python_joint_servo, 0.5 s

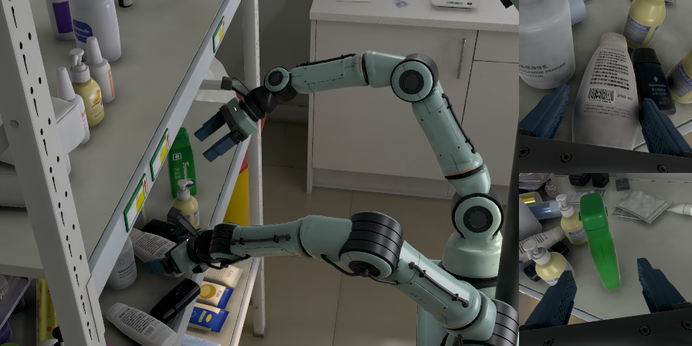R joints 2 20 -7 82 37 32 110, 594 -227 130, 74 39 -56, 47 -88 0, 75. L joints -10 33 0 87 12 10 140, 614 49 37, 70 -39 -60, -49 -87 0, 85. Torso joints 335. Camera 201 1121 1112, 15 -78 -61, -98 -18 -2
right.servo_j([0.027, 0.347, -0.122, 1.429, 0.650, 0.565, 1.927])
right.gripper.move(0.075)
left.servo_j([-0.182, 0.582, 0.002, 1.520, 0.214, 0.176, 2.439])
left.gripper.move(0.085)
torso.move(0.335)

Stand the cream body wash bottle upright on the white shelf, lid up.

right.servo_j([0.029, 0.343, -0.123, 1.430, 0.648, 0.572, 1.927])
left.servo_j([-0.174, 0.630, 0.009, 1.481, 0.219, 0.164, 2.430])
